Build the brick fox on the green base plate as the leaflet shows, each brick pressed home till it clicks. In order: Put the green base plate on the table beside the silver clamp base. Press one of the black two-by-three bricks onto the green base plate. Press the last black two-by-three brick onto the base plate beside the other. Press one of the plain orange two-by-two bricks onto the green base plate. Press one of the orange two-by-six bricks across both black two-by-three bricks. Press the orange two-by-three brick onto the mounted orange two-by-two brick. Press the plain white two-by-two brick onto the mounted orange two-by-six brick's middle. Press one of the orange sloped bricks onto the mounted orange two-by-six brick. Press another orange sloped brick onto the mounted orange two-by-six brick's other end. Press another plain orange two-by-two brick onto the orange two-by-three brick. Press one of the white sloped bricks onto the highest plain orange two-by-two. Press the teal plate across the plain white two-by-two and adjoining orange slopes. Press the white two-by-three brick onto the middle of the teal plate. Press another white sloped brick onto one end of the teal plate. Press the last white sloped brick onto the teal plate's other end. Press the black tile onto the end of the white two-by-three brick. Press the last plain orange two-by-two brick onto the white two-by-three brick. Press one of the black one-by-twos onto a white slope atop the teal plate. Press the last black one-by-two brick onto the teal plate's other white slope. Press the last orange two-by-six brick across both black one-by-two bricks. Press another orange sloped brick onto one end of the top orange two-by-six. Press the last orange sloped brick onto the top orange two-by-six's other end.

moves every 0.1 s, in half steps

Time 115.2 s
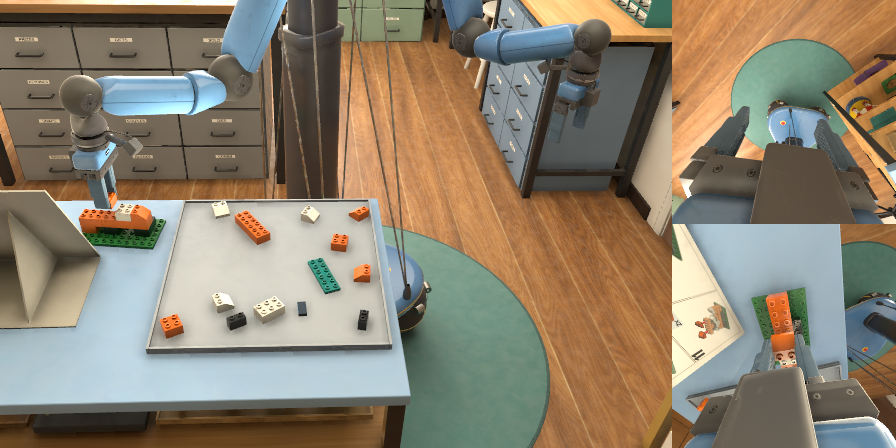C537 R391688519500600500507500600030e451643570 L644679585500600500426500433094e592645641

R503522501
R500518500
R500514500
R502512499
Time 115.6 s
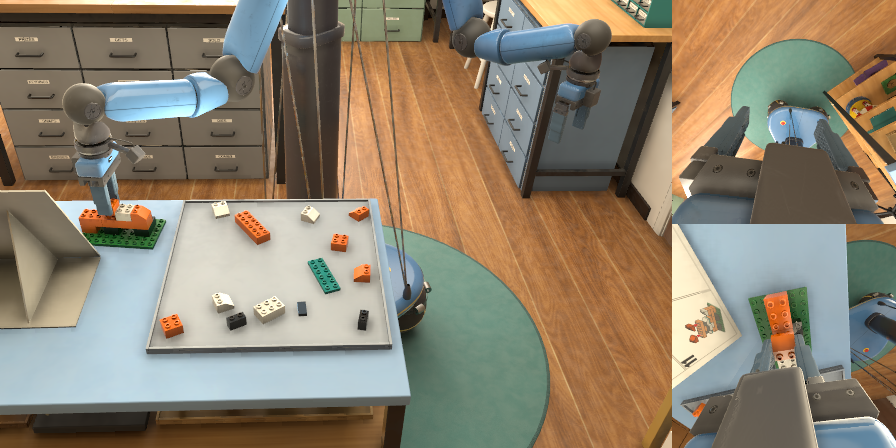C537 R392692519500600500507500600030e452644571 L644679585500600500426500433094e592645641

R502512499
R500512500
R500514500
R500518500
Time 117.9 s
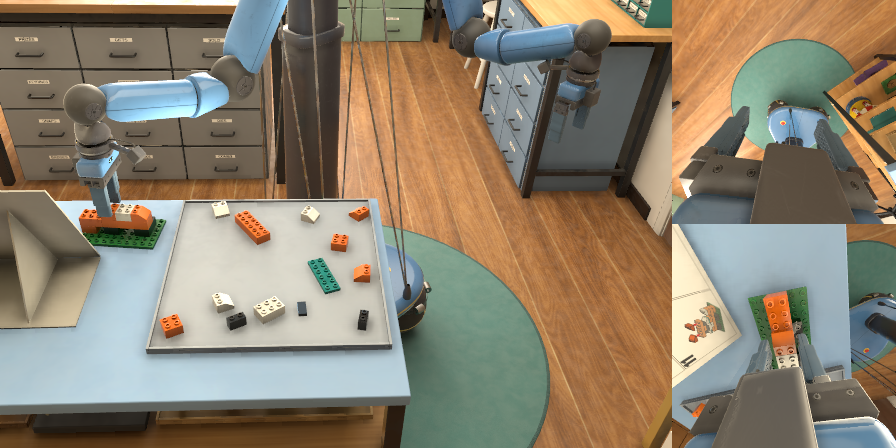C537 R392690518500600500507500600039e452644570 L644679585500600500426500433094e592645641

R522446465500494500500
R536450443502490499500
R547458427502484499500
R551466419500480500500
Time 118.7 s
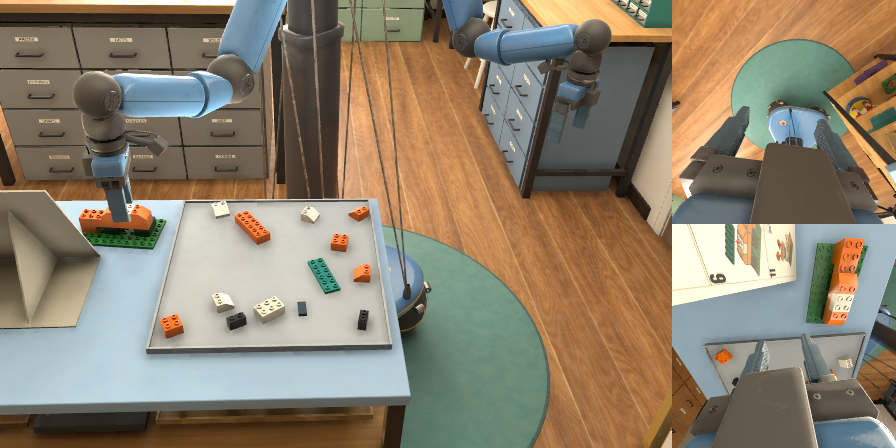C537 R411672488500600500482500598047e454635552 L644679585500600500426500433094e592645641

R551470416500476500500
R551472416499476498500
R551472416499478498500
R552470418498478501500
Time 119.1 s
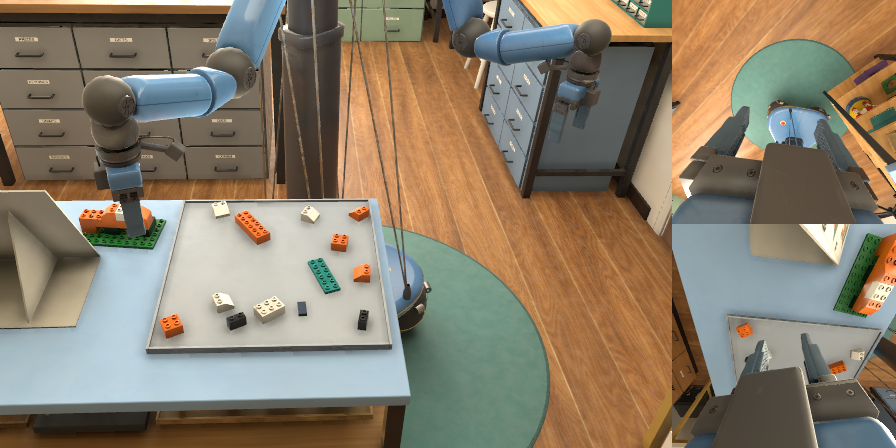C537 R423665470500600501465499594047e456626539 L644679585500600500426500433094e592645641

R552472418498480501500
R552480418500482500500
R549490423499486498500
R535506445497492499500
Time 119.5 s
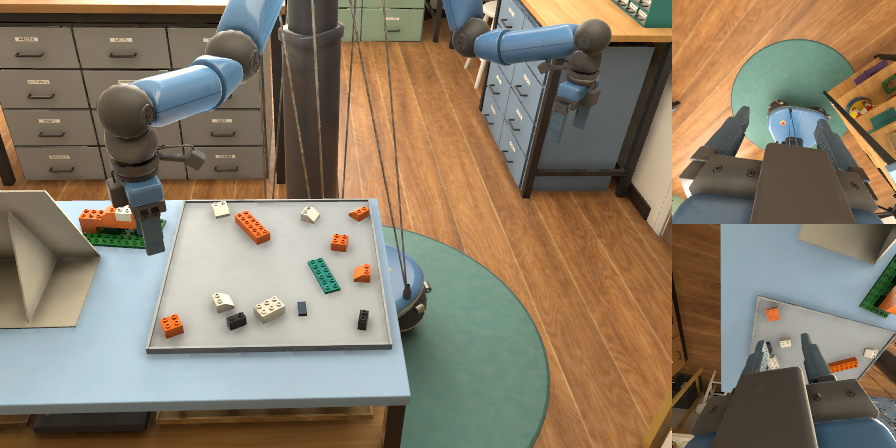C537 R434660452500600501452499588047e460612526 L644679585500600500426500433094e592645641

R521518466
R507514485
R501506497
hold
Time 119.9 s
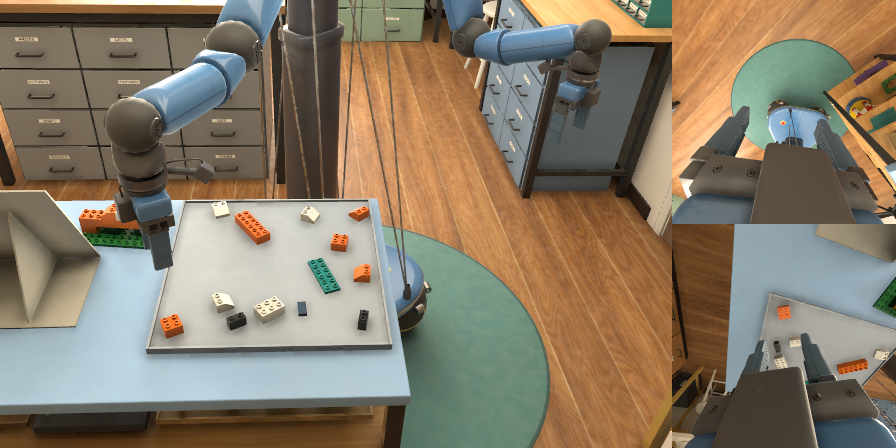C537 R437663447500600500451500587047e461608523 L644679585500600500426500433094e592645641

R500502500500500500500
hold
hold
L500504500
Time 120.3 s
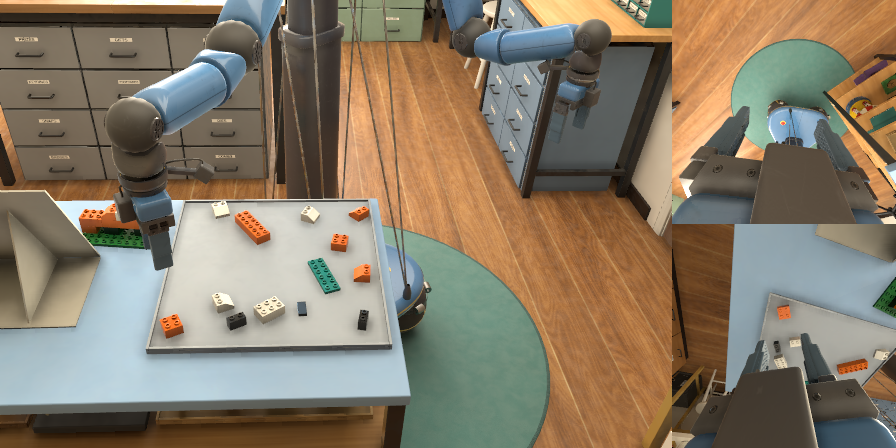C537 R437663447500600500451500587047e461608523 L644679585500600500426500433094e592645641

R498510501e499506498 L500510500e502506499
R498522501e499518498 L500522500e502520499
R500536500e499532498 L500534500e502534499
R499546498e499538498 L500546500e502540499
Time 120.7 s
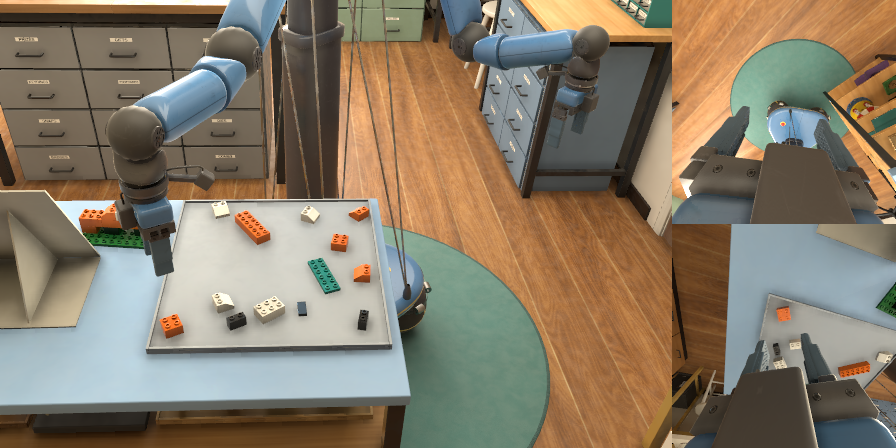C537 R437667447500600500451500587047e461612523 L644684585500600500426500433094e592649641

R499556498e500540500 L500556500e500542500
R500550500e500540500 L500552500e500540500
R500542500e500538500 L500542500e502538499
R500538500e499536498 L501540502e502538499
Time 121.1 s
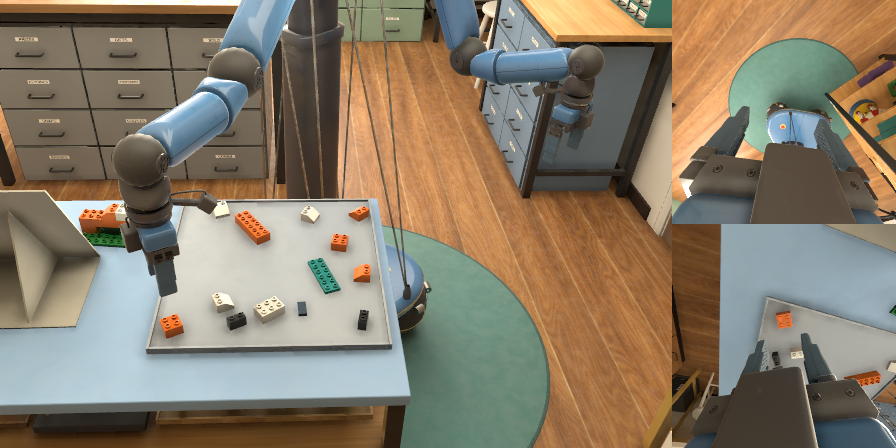C537 R437678447500600500451500587047e461621523 L644695585500600500426500433094e592658642

R500540500e499538498 L499540503e502538499
R500540500e500538500 L500540500e502538499
R500540500e500538500 L500540500e502538496
R500540500e499538498 L500540500e503538498
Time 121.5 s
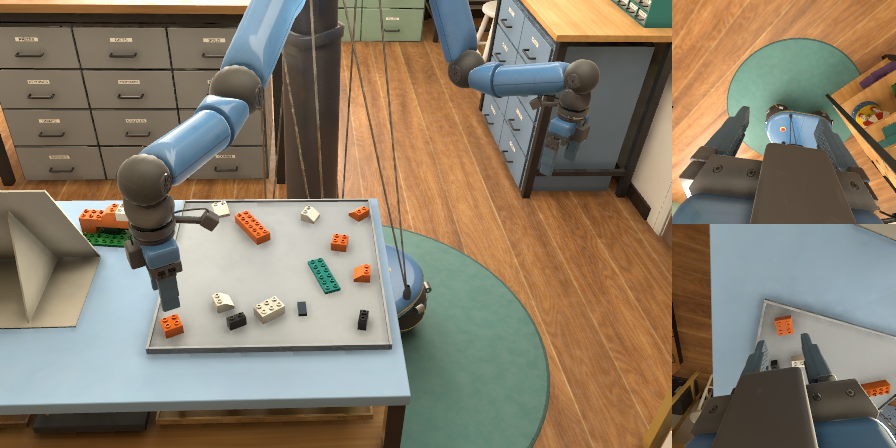C537 R437686447500600500451500587047e461630523 L644703585500600500426500433094e592667642

R500542500e499538498 L500542500e502538499
R500540500e499536498 L500538500e503538498
R500532500e499536498 L500532500e502538496
R499520498e499530498 L500520500e504530495
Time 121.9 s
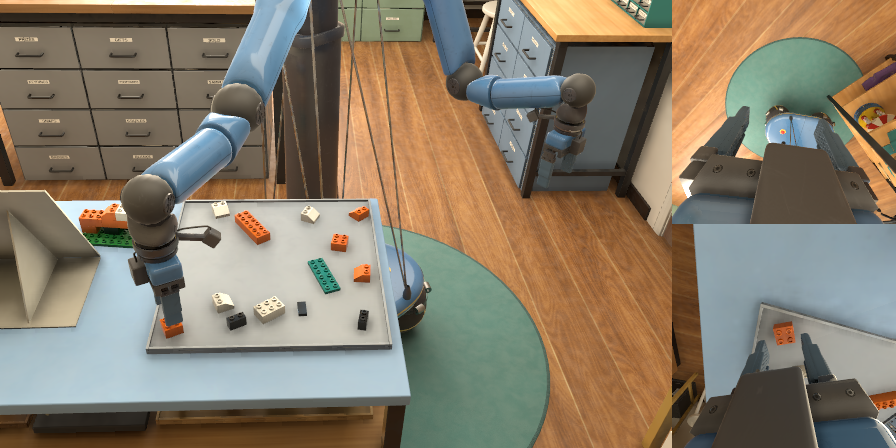C537 R437694447500600500451500587047e461639523 L644711585500600500426500433094e592676642

hold
hold
hold
hold
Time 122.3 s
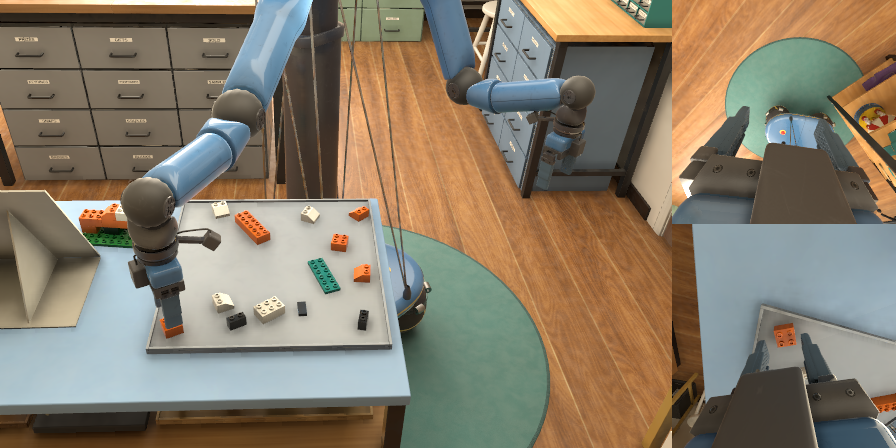C537 R437695447500600500451500587047e461641523 L644712585500600500426500433094e593677641

L500504500
R501506502
R499512503
R498518504
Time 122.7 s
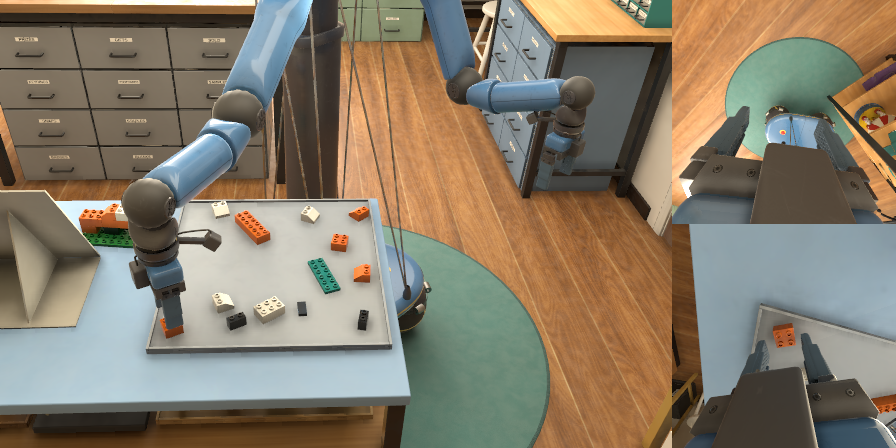C537 R437696447500600500451500587047e461641524 L644712585500600500426500433094e593678641

R499524503
R500528500
R500528500
R500524500500500500474
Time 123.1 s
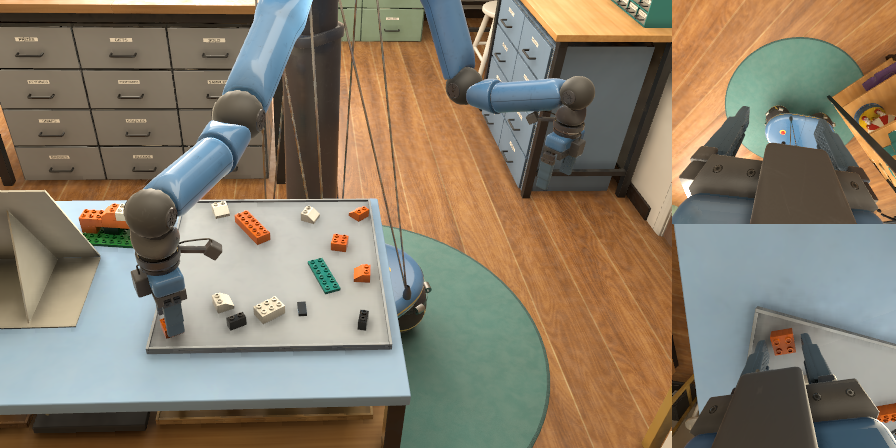C537 R437701448500600500451500587047e461642524 L644712585500600500426500433094e593678641

R500518500
R499510498
hold
hold
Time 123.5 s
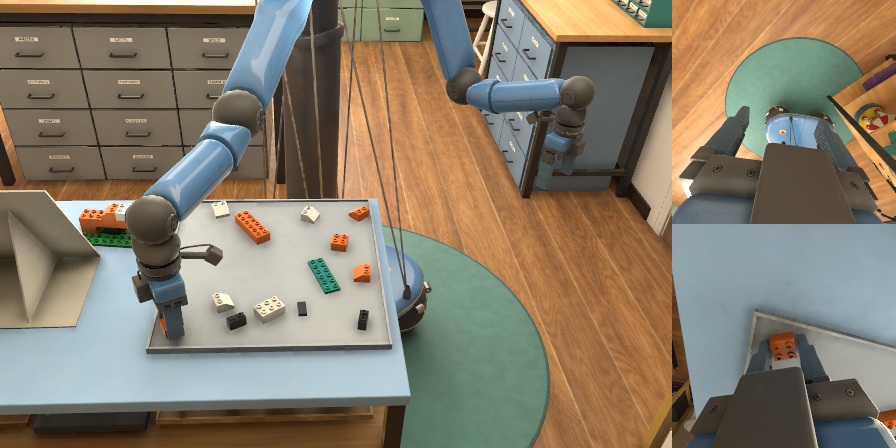C537 R437704448500600500451500587032e461641524 L644712585500600500426500433094e593678641

R500502500500500500468
R500502500
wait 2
R500500500 L500500500
R500492500e500488500 L500492500e502488499
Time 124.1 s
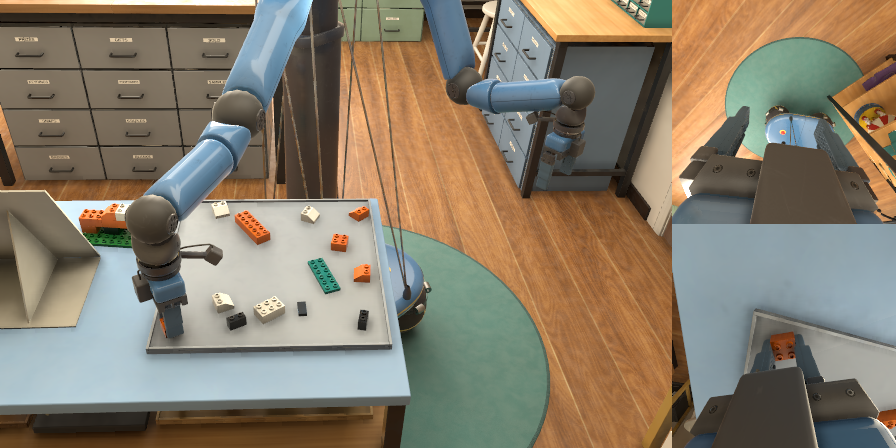C537 R437703448500600500451500587030e461641524 L644712585500600500426500433094e593678641

R500480500e500474500 L500480500e502474499
R499468498e500462500 L500468500e502462499
R500458500e500460500 L499460503e502458499
R500448500e500460500 L501450502e505456497
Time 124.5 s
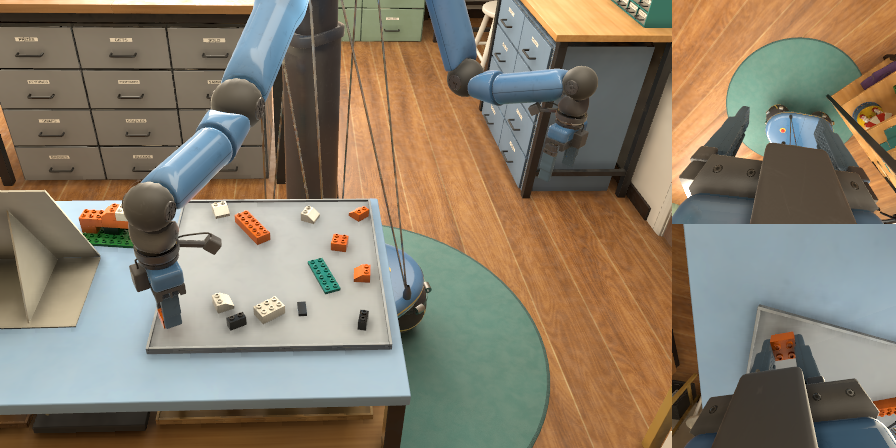C537 R437696448500600500451500587030e461634524 L644704585500600500426500433094e593670641

R500454500e500460500 L500454500e504458495
R500462500e500460500 L500460500e502460496
R500466500e500460500 L498466501e502460499
R499464498e500460500 L500466500e502460499
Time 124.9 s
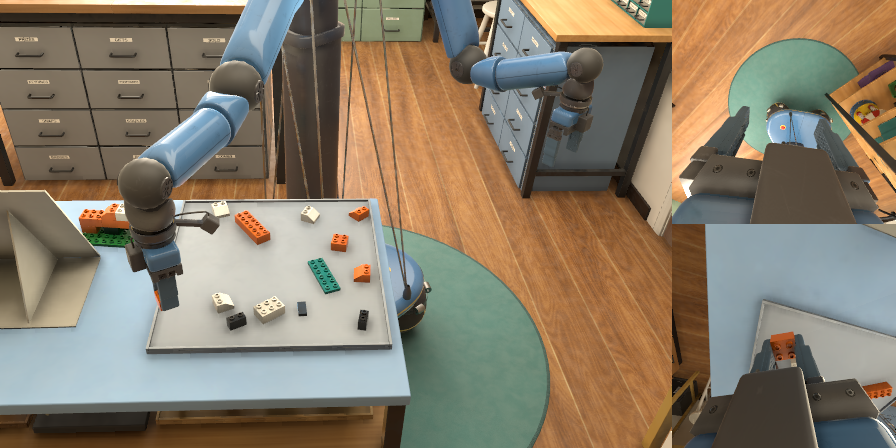C537 R437686448500600500451500587030e461626524 L644694585500600500426500433094e593662641

R498462501e500460500 L500464500e502460499
R498462501e500460500 L500462500e502458499
R500464500e500458500 L500464500e502458499
R500462500e500458500 L500462500e502458499
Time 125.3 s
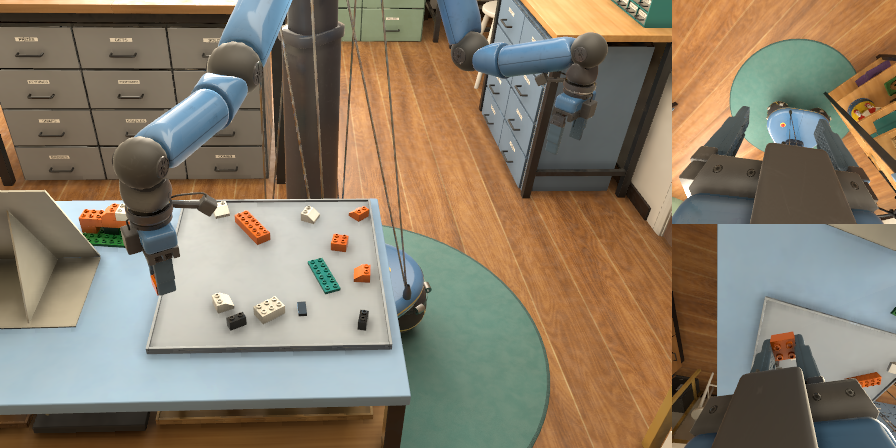C537 R437677448500600500451500587030e461617524 L644686585500600500426500433094e593653641

R499462498e500458500 L500462500e502458499
R500464500e500458500 L500462500e502458499
R500462500e500458500 L500464500e502458499
R500466500e500458500 L501468502e500458500
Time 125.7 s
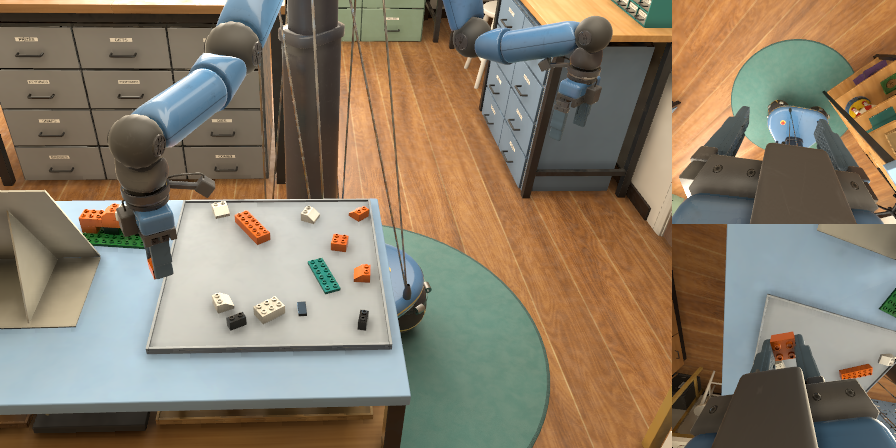C537 R437668448500600500451500587030e461608524 L644677585500600500426500433094e593644641

R500478500e499460498 L499478503e498464501
R499492498 L500490500
hold
hold
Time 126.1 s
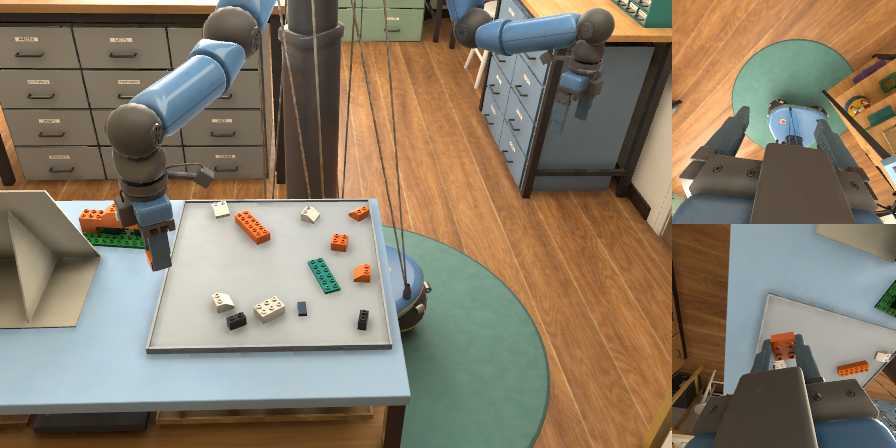C537 R437665448500600500451500587030e461602524 L644674585500600500426500433094e592639641

L500500500
R500500500
hold
R492490510500502500500
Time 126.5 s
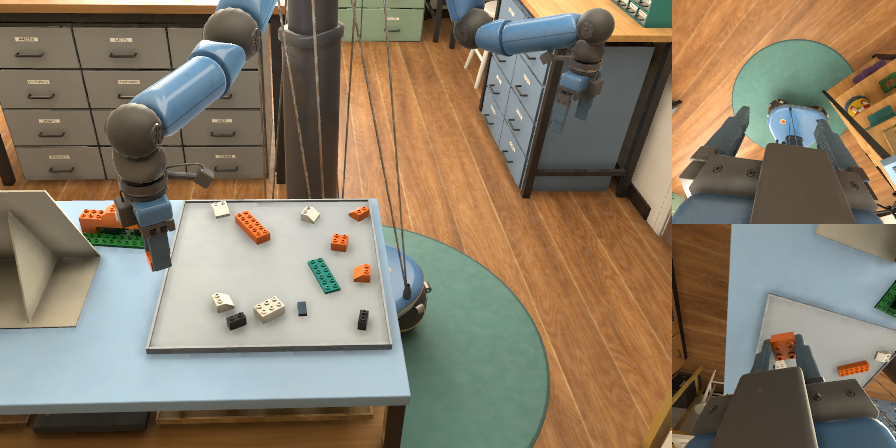C537 R437665448500600500451500587030e461603524 L644674585500600500426500433094e592639641

R481480522500504500500
R464486547500508500500
R444500570500514500500
R436514583500518500500
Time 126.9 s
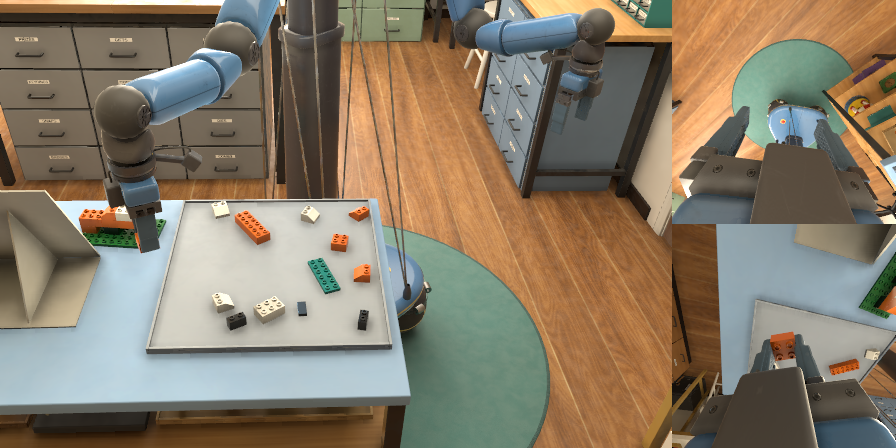C537 R429662457500600499457500590030e458613532 L644674585500600500426500433094e592639641

R433522585502520499500
R433526585502522499500
R433528585500524500500
R433528585501524502500
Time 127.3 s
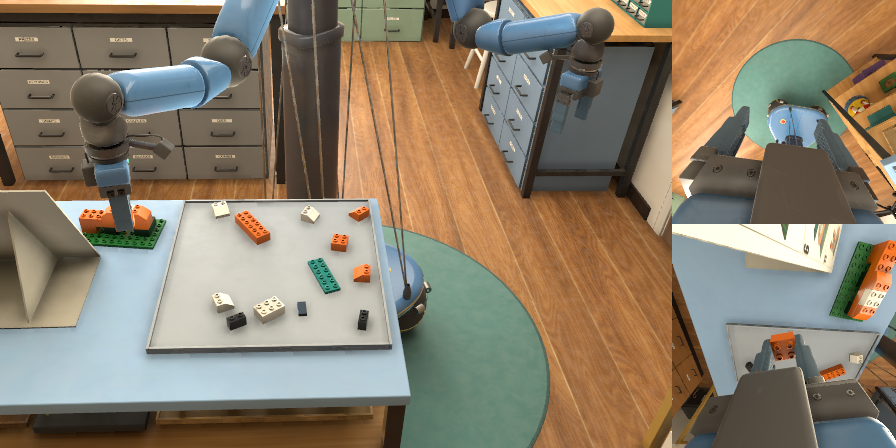C537 R414667476500600499473501596030e453624545 L644673585500600500426500433094e592639641

R433526585503524501500
R434524584500524500500
R433526585500524500500
R433526585500522500500
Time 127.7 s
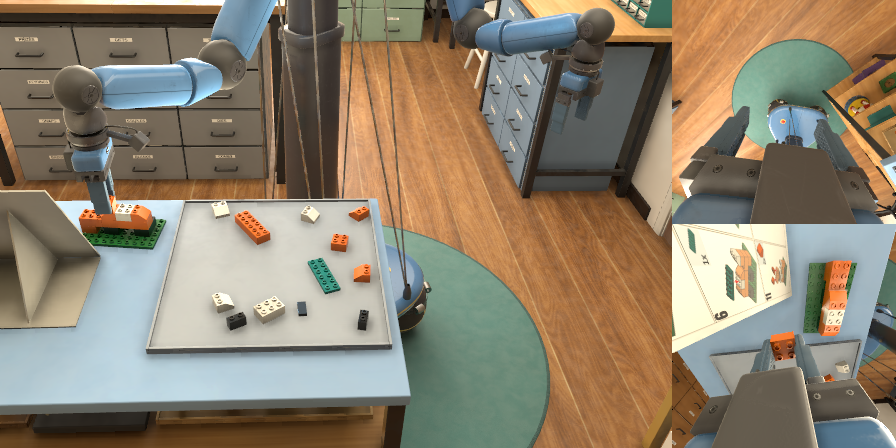C537 R399672495500600500491500600030e449630556 L644673585500600500426500433094e592639641

R434526584501520502500
R436530583501518502500
R436536580500518500500
R449542564
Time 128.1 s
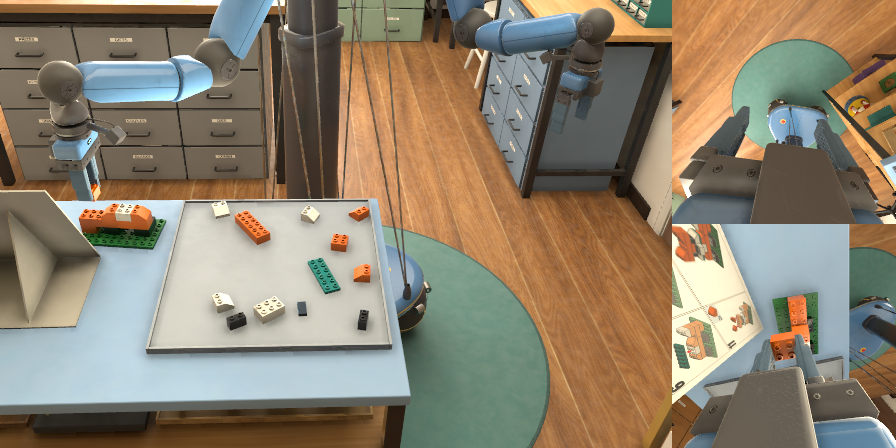C537 R385679514500600499506500600030e445632565 L644673585500600500426500433094e592639641

R465548544501504502500
R481538522
R495524506
R500514500
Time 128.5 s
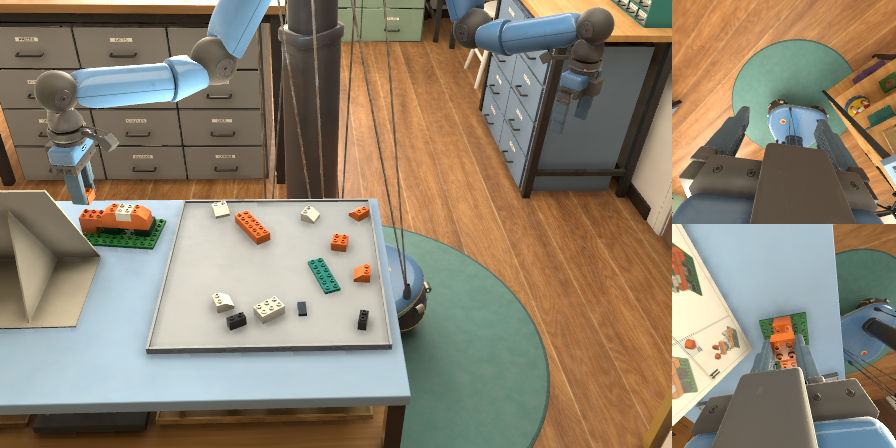C537 R380686520500600500508500600030e444633568 L644673585500600500426500433094e592639641

R502508499
hold
hold
R500512500
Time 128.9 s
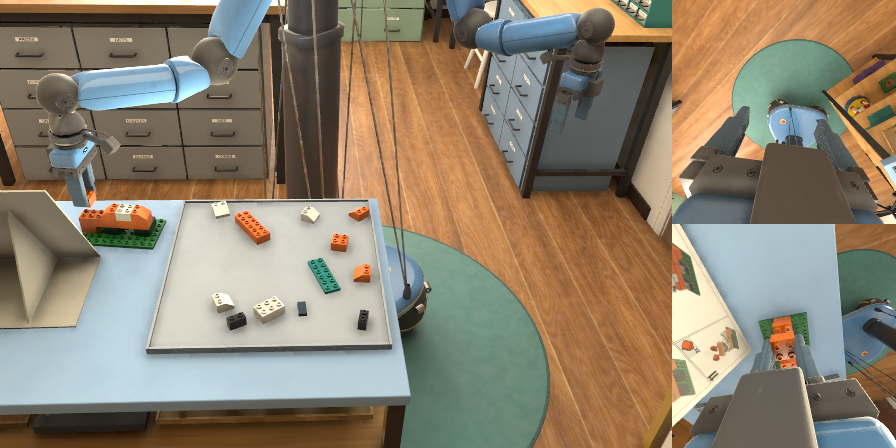C537 R380687520500600500508500600030e444633568 L644673585500600500426500433094e592639641

R500522500
R500524500
R500522500
R500520500
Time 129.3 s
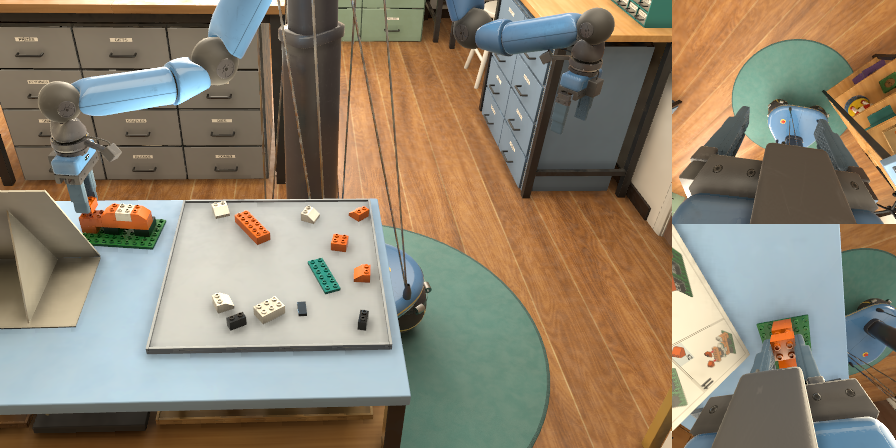C537 R380692520500600500508500600030e444633568 L644673585500600500426500433094e592639641

R500516500
R500516500
R500518500
R500522500
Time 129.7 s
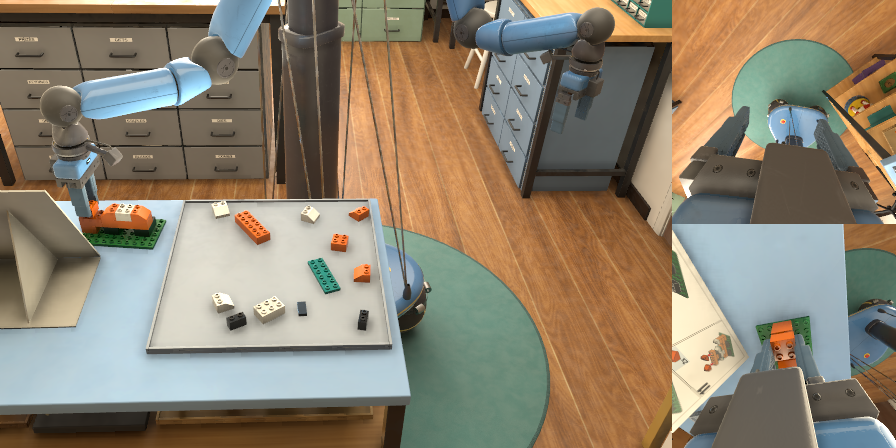C537 R380693520499600500508500600030e444633568 L644674585500600500426500433094e592639641

R500526500
hold
R500524500
R500518500
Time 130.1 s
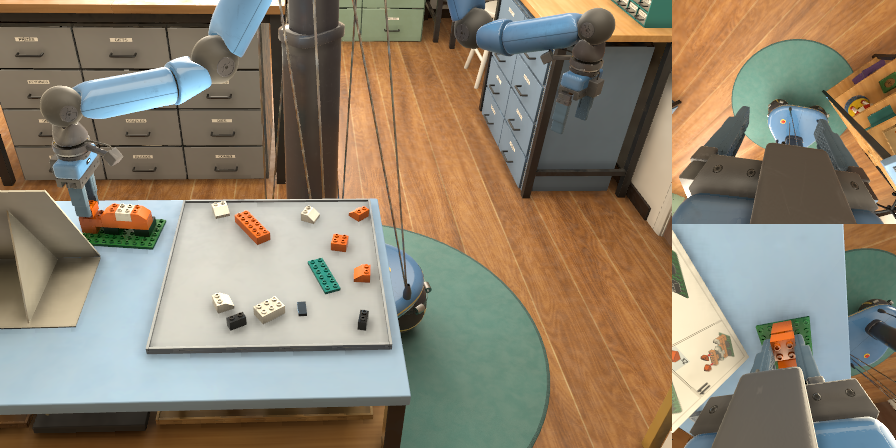C537 R380693520499600500508500600030e444632568 L644674585500600500426500433094e592639641

R500512500
hold
hold
hold
hold
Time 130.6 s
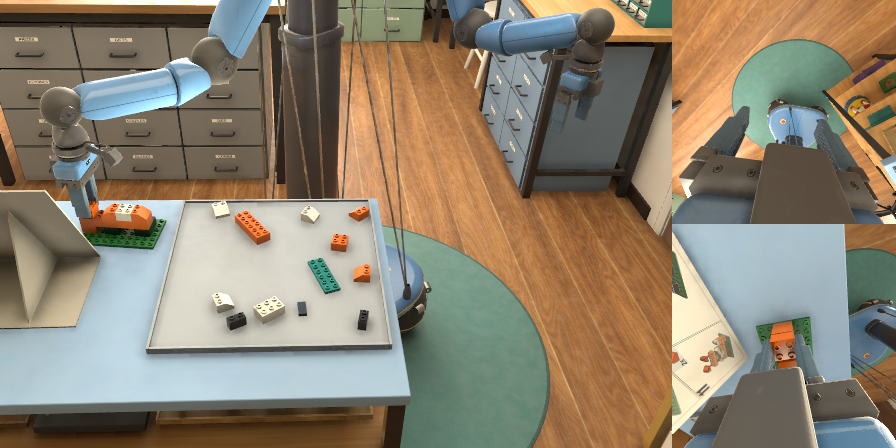C537 R380694519499600500508500600030e444633568 L644674585500600500426500433094e592639641

R500512500
R500518500
R500522500 L499502498
R500522500
